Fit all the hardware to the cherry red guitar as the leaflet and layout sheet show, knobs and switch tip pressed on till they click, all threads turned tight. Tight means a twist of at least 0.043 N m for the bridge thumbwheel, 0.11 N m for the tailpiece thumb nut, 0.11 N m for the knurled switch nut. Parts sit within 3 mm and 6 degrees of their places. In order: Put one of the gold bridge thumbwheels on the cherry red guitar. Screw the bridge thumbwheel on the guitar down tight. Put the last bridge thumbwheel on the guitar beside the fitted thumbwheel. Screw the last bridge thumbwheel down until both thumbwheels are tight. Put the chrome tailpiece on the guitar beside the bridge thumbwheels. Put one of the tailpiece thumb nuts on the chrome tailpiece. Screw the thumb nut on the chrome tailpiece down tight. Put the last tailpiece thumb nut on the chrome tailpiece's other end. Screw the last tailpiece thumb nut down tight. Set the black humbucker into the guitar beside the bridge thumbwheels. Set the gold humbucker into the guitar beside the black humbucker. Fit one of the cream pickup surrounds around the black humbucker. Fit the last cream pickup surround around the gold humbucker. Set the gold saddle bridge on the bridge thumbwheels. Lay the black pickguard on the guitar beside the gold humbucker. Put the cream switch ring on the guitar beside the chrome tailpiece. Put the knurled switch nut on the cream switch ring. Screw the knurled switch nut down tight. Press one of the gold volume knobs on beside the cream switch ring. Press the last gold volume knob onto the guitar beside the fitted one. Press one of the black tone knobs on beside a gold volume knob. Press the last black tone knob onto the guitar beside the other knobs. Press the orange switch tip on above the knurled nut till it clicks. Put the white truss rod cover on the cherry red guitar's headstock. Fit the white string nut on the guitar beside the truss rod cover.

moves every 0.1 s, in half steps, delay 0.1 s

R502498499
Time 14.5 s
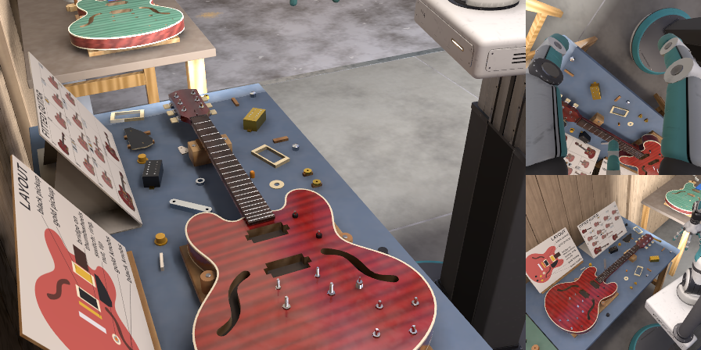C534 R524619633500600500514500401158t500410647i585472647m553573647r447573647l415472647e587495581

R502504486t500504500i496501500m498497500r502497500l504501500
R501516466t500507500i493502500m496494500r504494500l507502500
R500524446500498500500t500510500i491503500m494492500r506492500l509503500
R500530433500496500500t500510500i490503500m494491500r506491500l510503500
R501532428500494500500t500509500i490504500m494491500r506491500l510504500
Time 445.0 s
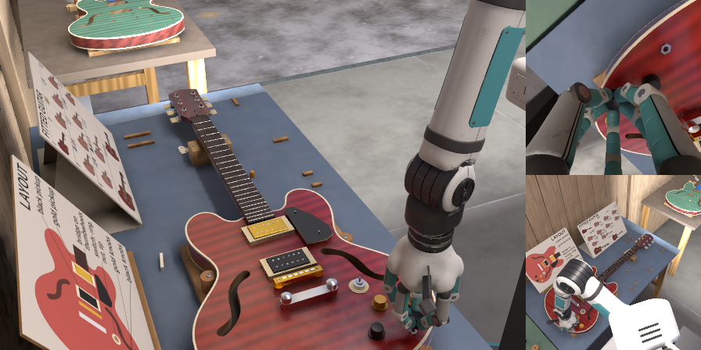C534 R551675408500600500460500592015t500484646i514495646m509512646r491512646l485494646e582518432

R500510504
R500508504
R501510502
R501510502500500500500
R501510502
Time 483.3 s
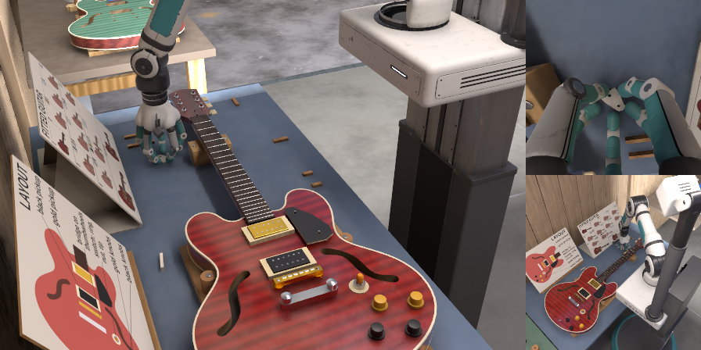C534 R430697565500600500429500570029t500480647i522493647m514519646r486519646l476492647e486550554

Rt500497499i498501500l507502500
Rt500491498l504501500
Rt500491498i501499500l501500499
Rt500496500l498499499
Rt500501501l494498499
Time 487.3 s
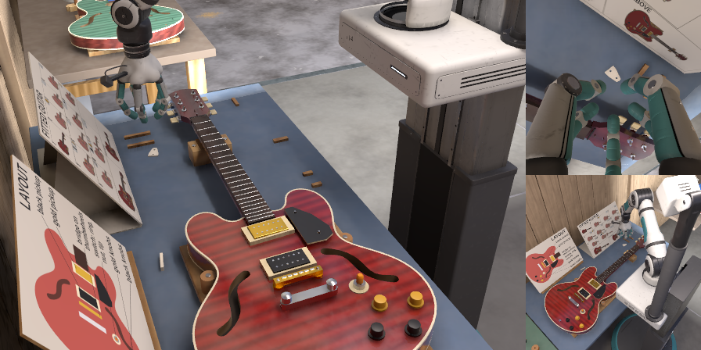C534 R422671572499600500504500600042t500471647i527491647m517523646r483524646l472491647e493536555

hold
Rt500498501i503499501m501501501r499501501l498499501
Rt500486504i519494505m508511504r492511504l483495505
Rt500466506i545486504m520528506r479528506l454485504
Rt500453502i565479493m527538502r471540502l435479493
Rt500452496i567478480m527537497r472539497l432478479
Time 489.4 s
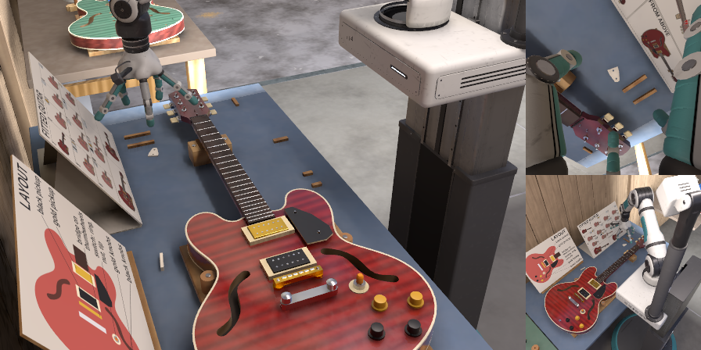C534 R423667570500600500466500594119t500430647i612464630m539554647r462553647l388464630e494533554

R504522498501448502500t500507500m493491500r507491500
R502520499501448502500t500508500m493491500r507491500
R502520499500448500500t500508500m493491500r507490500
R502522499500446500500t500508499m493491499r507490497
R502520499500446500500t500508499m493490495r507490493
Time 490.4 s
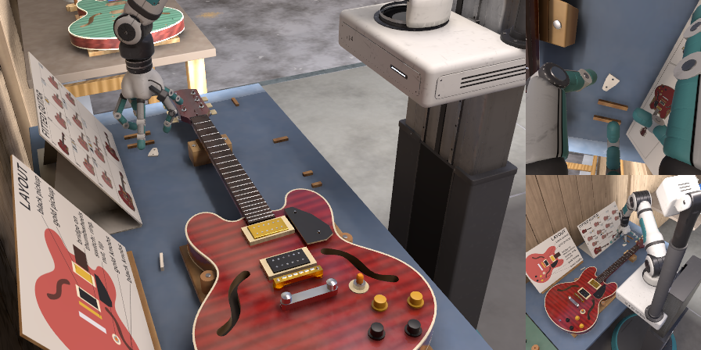C534 R423680569500600500403500524056t500456645i612464630m519527635r482525634l388464630e490541554

R503520501500448500500t500511489m498497499r502497499
R503520501500448500500t500511492m498497499
R502520499500452500500t500508497m499498499
R502520499501458502500t500504500i499500501m495493496r505493496l503501503
R502520499501466502500t500496501i501500499m499499500r501499500l499500499
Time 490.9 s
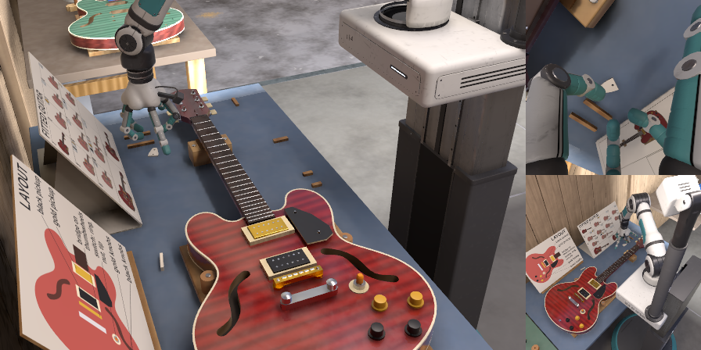C534 R423686569500600500403500477039t500472633i612464630m516522632r484522632l388464630e488545555

R503522501500476500500t500499499
R503522501500486500500t500502499l498499498
R502520499500494500500i502499498
R504512498
R502502499
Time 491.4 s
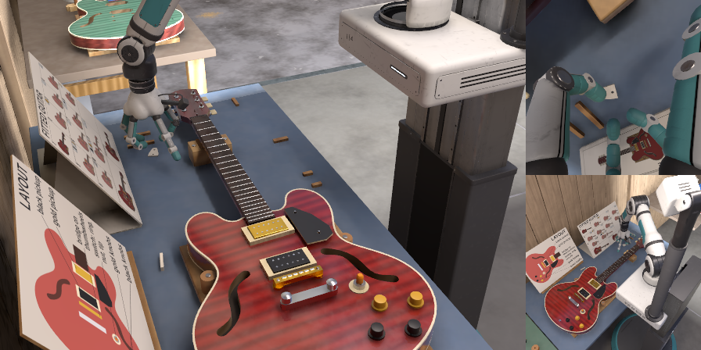C534 R423692569500600500408500462036t500473633i612464631m515521632r485520632l387463629e486550555

Ri501500499
hold
R503500501
R502506504500506500500
R500512509498512501500i502499498
R501520506498510501500
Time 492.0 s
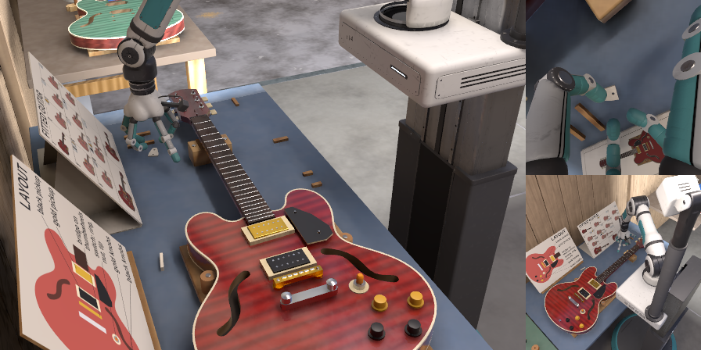C534 R423693570500600500406500465036t500473633i611464631m515521632r485521632l387463629e486551555

R501524502
R502528499i501500499
R502528499
R502522499
R502516499
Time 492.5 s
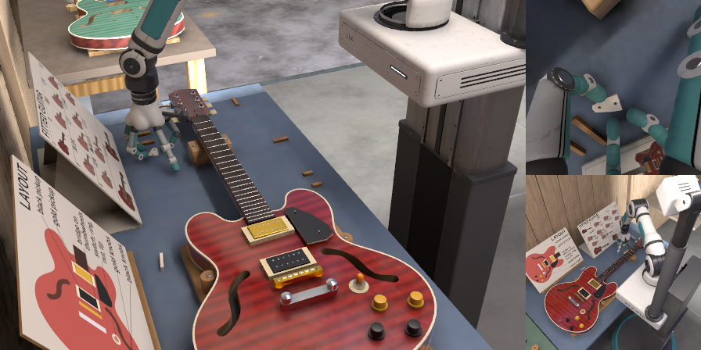C534 R423700570500600499405500468036t500473633i613464629m515521632r485521632l387463629e485557557

R502508499
hold
Rr499501501
Rt500500501m501501501
Rt500501501m499499501r500499501
Rt500504501m497496501r502497501
hold
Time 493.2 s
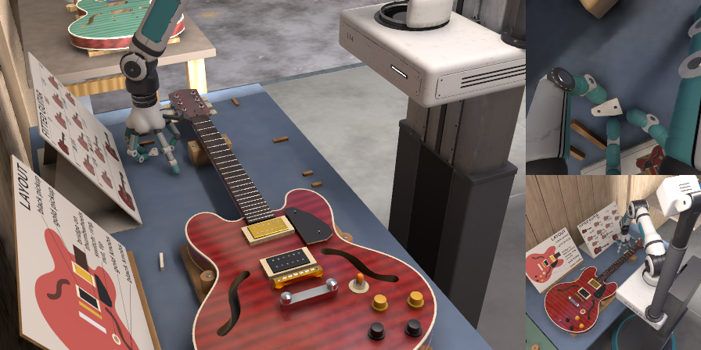C534 R422701570500600500405499468034t500475632i613464629m515520632r485520632l387463629e484559557

Rt500504500m497496500r503496500
R504504500t500504500m497496500r503496500
Rm497496500r503496500
Rt500503501
Rt500504501m497497501r503497501
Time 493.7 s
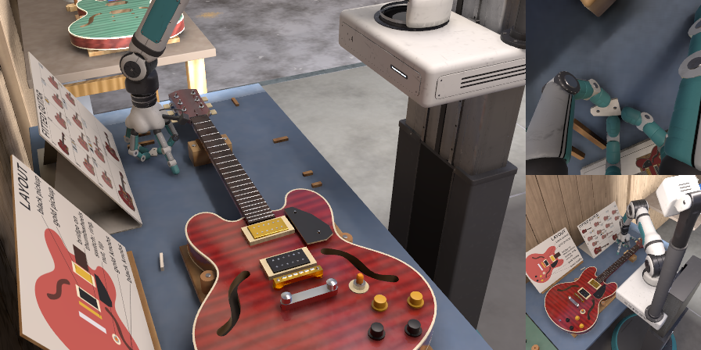C534 R422701570499600499405499468021t500481632i613464629m510514632r489515632l387463629e484559557

Rt500500499i499500501m499499499r501500499l501500501
Rt500502498i495501504m498498498r502498498l505502505
Ri494502505m498498497l506502505
Ri494502505l506502505
Ri494502505r501498499l506502505
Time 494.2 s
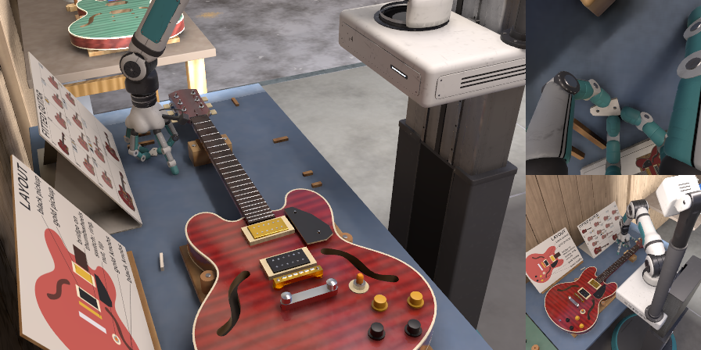C534 R422701570499600500405499468021t500481632i609465633m510514632r489514632l391465632e484559557

hold
Ri494502505l506502505
R504502500
R504494500
R504484500
R504468500501498502500i494502505m499499499l506502505
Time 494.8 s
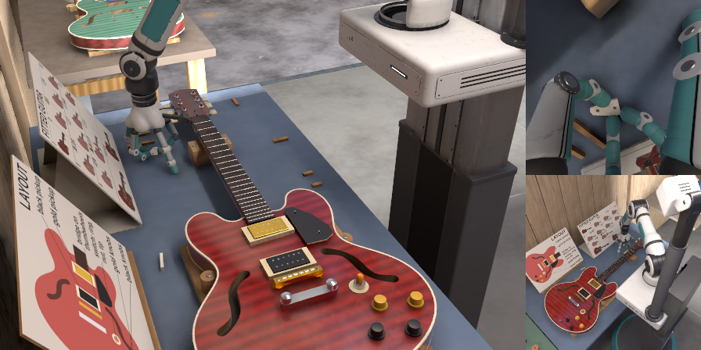C534 R423701570500600500405500468020t500481632i605466636m510514632r489514632l394466635e484558557

R503452501501494502500i494502504l506502504
R505436502500488500500
R512424505499482498500t500503498i499500500r502498498l502500501
R523414515500478500500i498500501l503501501
R540414527500476500500i497501501l503501502
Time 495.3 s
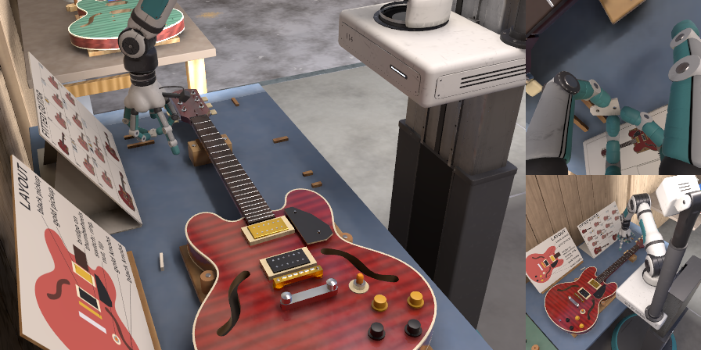C534 R424686571500600500409499458020t500481632i599468640m510514632r489514632l401468640e488547556

R564432542500476500500
R581456553499476498500i497501502m498498499l504501502
R583482557499478498500i497501501l502501501
R575498552502478499500
R563510540502480499500l501500500
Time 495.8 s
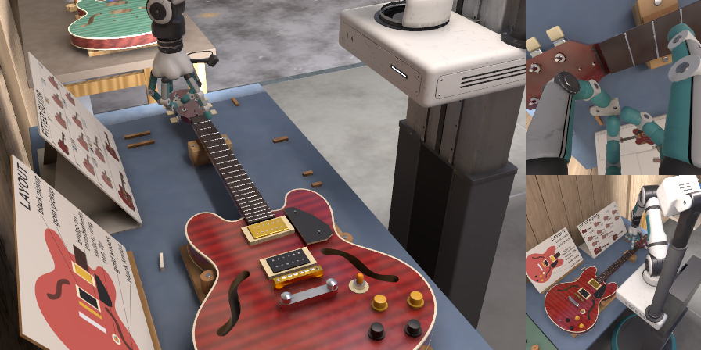C534 R442673584499600499420499439020t500481632i594470643m510514632r489515632l406470643e499530562

R549516531500482500500
R530522520500488500500
R516522510
R507514501
hold
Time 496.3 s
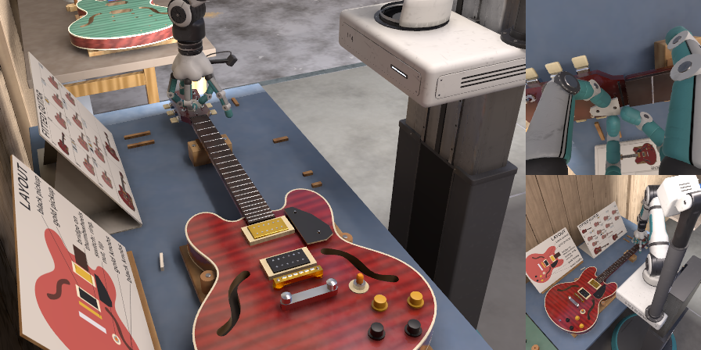C534 R450678590499600500428499431020t500481632i593470643m510514632r489515632l407470643e501530568

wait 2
Ri504499498r502497498l496499498
hold
Rl496499498
Ri504498498l496499498
R503498501i504498498l497499498
Ri504498498
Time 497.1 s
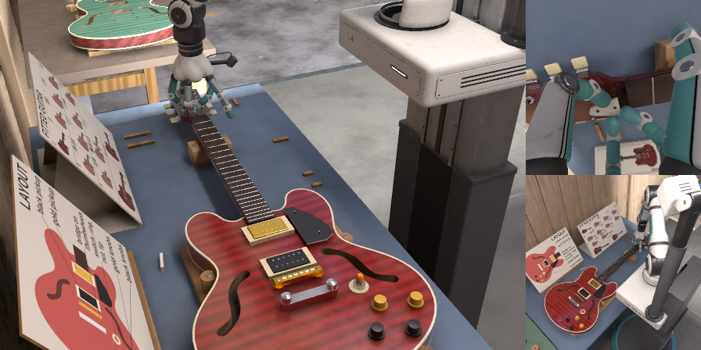C534 R450679590499600500428499431020t500481632i597469641m510513632r489515632l403468641e501530568

Ri503499498
Rl498499498
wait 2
R501504497i509497492l489496491
R501508497502498499500
R502512499i509497492
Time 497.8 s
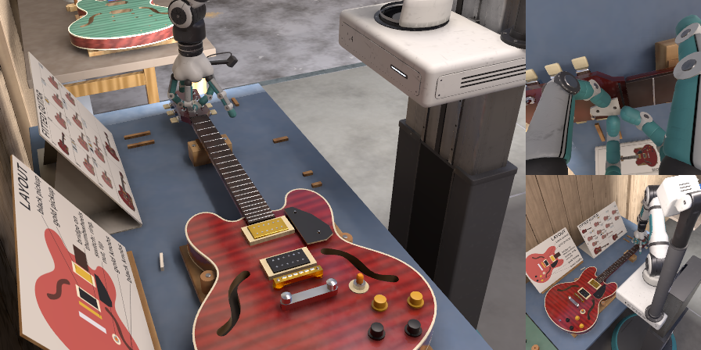C534 R450679590499600500428499431020t500481632i602466637m510513632r489514632l398467637e501530568

R502512499
R504512498l498500498
R502510499
R502510499
R502508499
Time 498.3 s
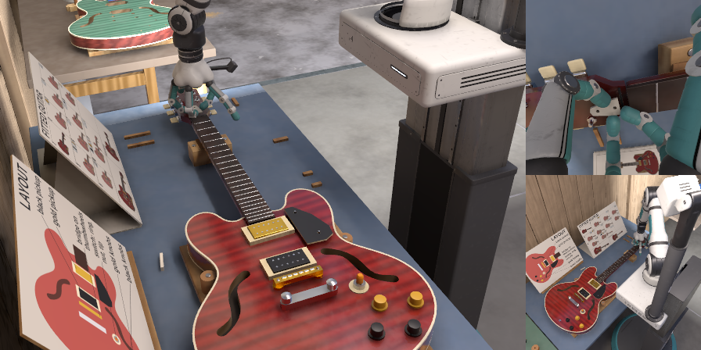C534 R450683590500600500428500430020t500481632i611464630m510513632r489514632l389464630e499533568

R504506498
R504504500
hold
hold
hold
hold
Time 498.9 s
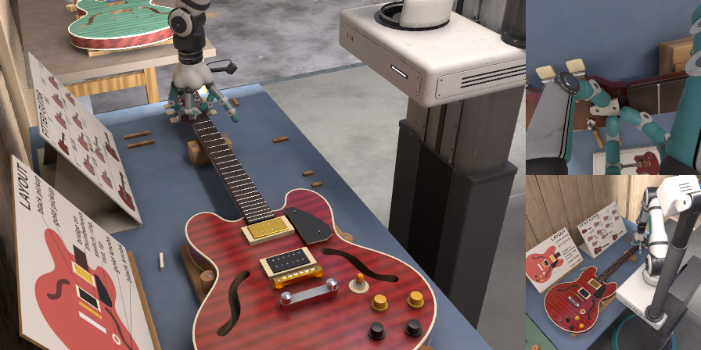C534 R450683590500600500428500430020t500481632i611464630m510513631r488514632l390464630e499534568

R505502497m499500500
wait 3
R508502498
hold
R507502496499500498500
hold
hold
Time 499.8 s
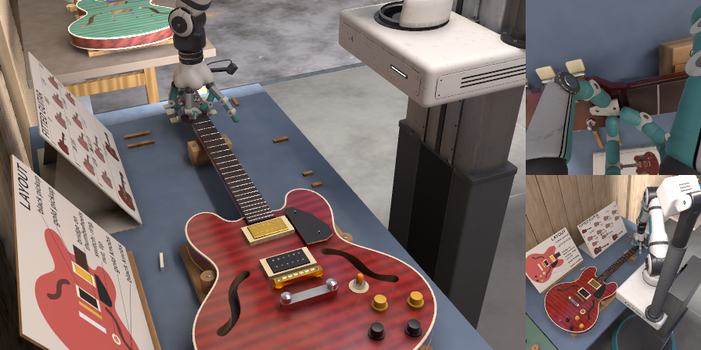C534 R450683590500600500428500430020t500481632i611464630m509513631r488515632l390464630e499533568

R506502499500496500500
R508502498500494500500
R508502498502492499500
R508502498502492499500
hold
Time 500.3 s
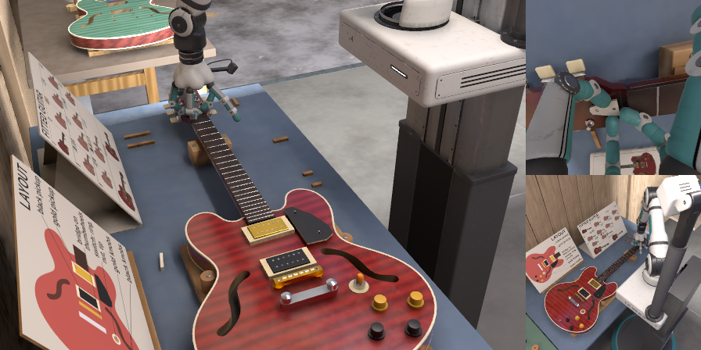C534 R451683590500600500431500428020t500481632i611464630m509513631r488515633l390464630e499533568

Rl497500498
Rl495501497
hold
Rt500502499r503497498
Rt500501499r501499499l501499500
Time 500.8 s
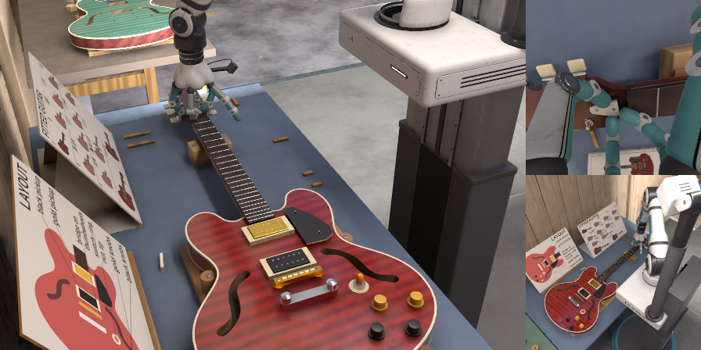C534 R451683590500600500432500426020t500481631i611464630m509514631r488515633l386464628e499533568

R505500497t500499500i500501500m500501500r500501500l504499502
Ri500501500m501501500
R506496499t500498500i500499500r499501500
R505484497t500498500i500499500m502502500r499501500
R502472499t500497500m503504501r498503500l499500499
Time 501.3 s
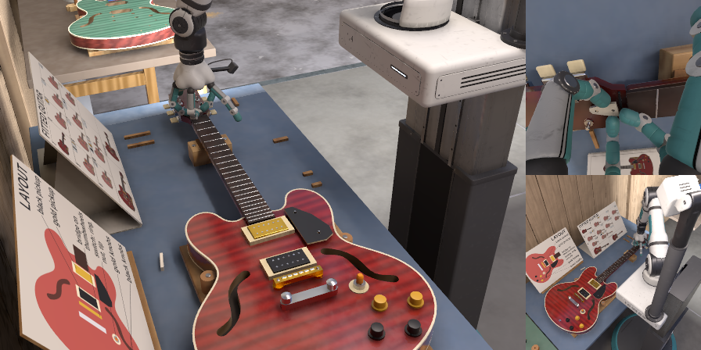C534 R451683590500600501432501426021t500480631i610465630m508514630r487516633l390463630e499533568

R502456499t500497501i501500500m504504502l498500499
R502446499l499501501
R502450499r500501500l500501501
R502464499i501500500l499500500
R502480499m501501500
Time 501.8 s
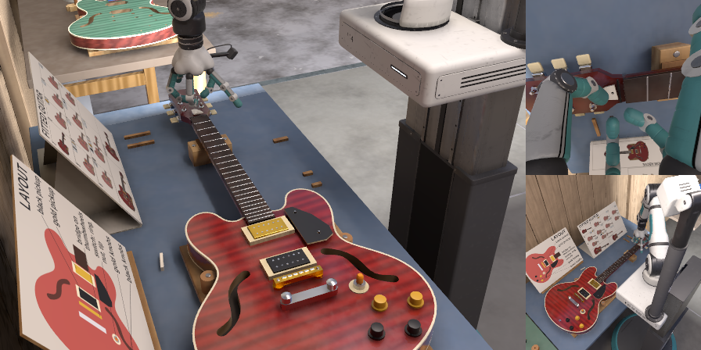C534 R451673590500600501432501426030t500477632i612463630m513518632r486518633l389464630e503526566

Rl498499498
hold
hold
Rt500497503i499501501m502502503r499503502l501500501
Rt500483512i493503506m510513512r491514511l507502506
Rt500460517i483505512m524533517r476533517l517506512
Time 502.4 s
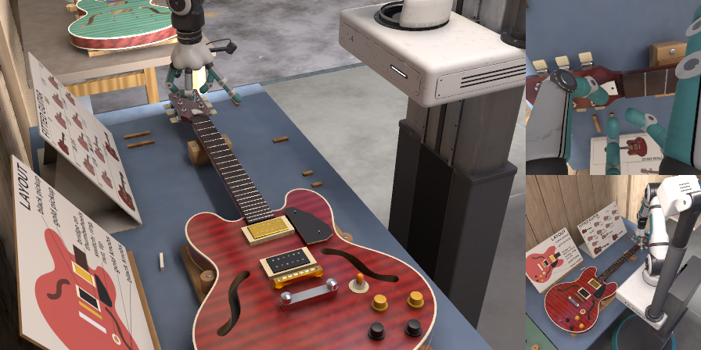C534 R451671590500600501432501426031t500476633i612463630m514519633r486519633l388463629e504524566

Rt500447512i477507515m531543513r469543513l523508515
Rt500451503i479506512m529539504r471539504l521507512
Rt500468497m520527497r480527497
Rt500485497
hold
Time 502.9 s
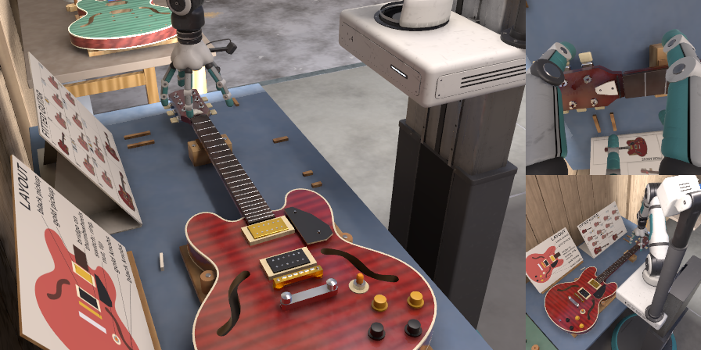C534 R451671590500600501432501426151t500415648i588471646m548566649r451567649l412471645e504524566

Rr499502499
R504490494t500508500i496502500m498497500r502498500l504501501
R501478484t500512500i493503500m495494500r504494500l508503500
R498472461500492500500t500512500i491503500m494492500r506492500l510503500
R495474433500482500500t500509500i490503500m494491500r506491500l511504500
